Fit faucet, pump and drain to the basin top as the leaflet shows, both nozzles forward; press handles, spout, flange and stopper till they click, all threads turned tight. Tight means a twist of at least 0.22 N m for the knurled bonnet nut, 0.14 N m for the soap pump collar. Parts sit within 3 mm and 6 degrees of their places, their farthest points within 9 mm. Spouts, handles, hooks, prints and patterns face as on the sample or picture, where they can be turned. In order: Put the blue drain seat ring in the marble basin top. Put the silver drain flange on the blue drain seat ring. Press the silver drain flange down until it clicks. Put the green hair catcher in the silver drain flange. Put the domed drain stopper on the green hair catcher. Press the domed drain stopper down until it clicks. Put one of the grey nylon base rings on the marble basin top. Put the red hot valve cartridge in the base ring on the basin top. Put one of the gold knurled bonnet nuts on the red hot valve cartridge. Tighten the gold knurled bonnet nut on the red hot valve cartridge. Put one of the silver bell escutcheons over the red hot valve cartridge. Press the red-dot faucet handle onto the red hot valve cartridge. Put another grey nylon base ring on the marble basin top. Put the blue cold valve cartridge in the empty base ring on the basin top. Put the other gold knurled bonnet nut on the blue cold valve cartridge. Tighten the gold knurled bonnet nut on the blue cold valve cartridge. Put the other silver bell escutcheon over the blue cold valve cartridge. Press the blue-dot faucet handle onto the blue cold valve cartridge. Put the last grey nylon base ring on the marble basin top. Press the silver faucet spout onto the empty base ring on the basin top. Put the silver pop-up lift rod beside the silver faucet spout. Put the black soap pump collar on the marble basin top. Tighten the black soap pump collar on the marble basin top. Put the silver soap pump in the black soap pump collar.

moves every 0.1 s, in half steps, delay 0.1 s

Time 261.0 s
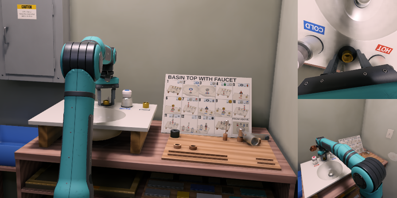C512 R452597655500600500408500460055

R501498497
hold
hold
R499498498500500500514
hold
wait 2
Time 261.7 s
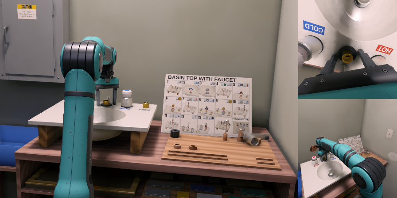C512 R452598655500600500408500460069

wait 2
R499484498
R501466497
R503430497
R512402493
R538380487502502499500
R568376476503504501500
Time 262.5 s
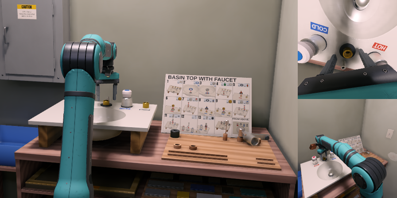C512 R453589654500600500408500460069

R605394466
R630420458503506503500
R647454453503506501500
R654474450504506500484
R656492449504506500500
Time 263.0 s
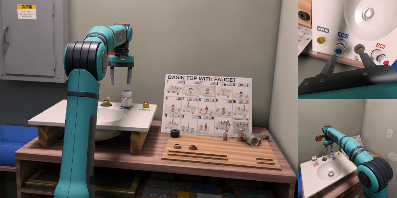C512 R473570648499600502407499463069

R656504449504506500500
R657514451504506500500
R657522451504506500500
R654528450504506500500
R654532448504506500500
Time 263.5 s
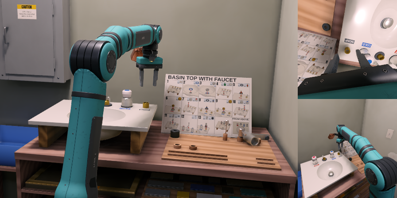C512 R505571639497600505406499467053

R653534451504506500500
R653538451504506500500
R651540451504506498500
R651540451504506498500
R651540451504506498500
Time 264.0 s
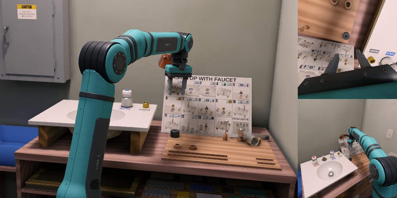C512 R537578629496600509404499471053

R653540451504506500500
R653540451504506500500
R653542451504506500500
R651540451504506498500
R651542451504506498500
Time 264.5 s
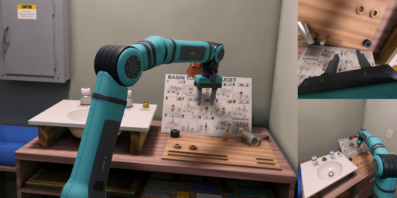C512 R571588618496599512403499476053

R650540449504506498500
R650542449504506500500
R644546452504506500500
R637550455504506500500
R612556463504504498500
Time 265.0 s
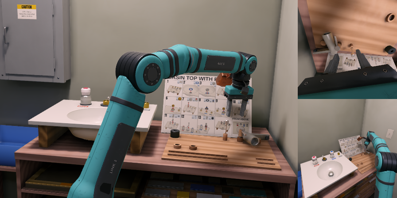C512 R599596609496599515402499479053

R586558471504504498500
R551550481
R526538489
R508520494
hold
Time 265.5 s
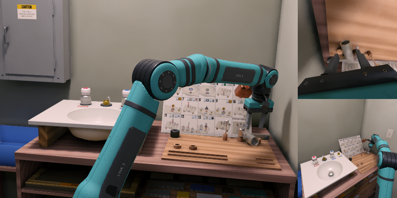C512 R616607604496598517402499482053

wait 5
R497496497
hold
hold
R497498493507500501500
R499502487516500502500
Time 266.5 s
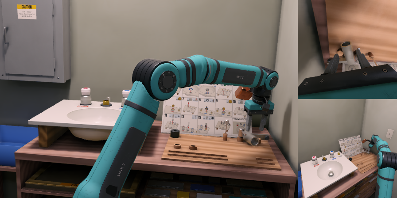C512 R616609604497598517402500482053

R502506478530502505500
R503508475539502506500
R503516475544502508500
R503526481544500508500
R500538494537500506500
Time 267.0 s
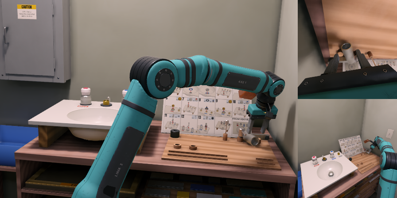C512 R617611601494593536402500483053

R497544508528502504500
R494544518
R495538524
R495528519
R495516515
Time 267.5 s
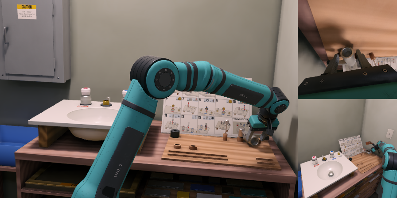C512 R617619602491585552401500483053

R497506508
hold
hold
R499498498500500500478
hold
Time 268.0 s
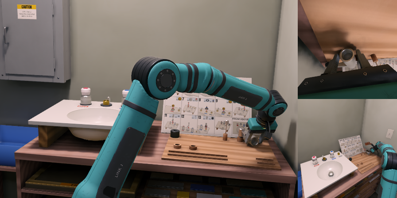C512 R616622604491585552401500483053

hold
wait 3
R498492496500502500500
R500484494500504500500
R499472492500510500500
R499462492502512499500
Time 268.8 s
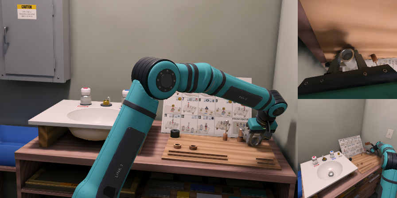C512 R616622604491585551401500484042

R498460494502512499500
R498464496504510498500
hold
R499486498
hold
